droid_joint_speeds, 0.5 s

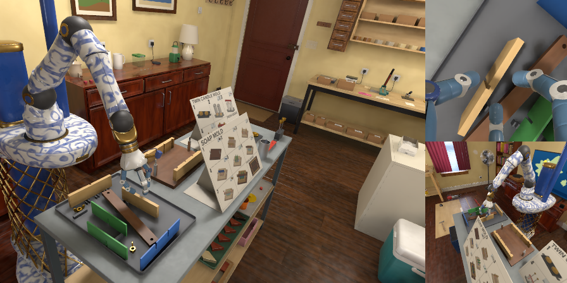R joints -16 33 -16 112 28 19 62, 573 27 937, 34 2 -94, 10 -99 1, 44, tips 0 -30 147, 26 15 147, -26 15 147. Torso joints 583. Base. Camera 1097 -512 1549, -40 79 -47, 85 51 13

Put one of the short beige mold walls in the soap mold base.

[-0.05, 0.01, -0.06, 0.00, 0.02, 0.01, 0.11, 0.71, 0.000, 0.018, 0.000, 0.000, 0.000, 0.000, 0.000, 0.000, 0.000, 0.000, 0.000, 0.000, 0.000]
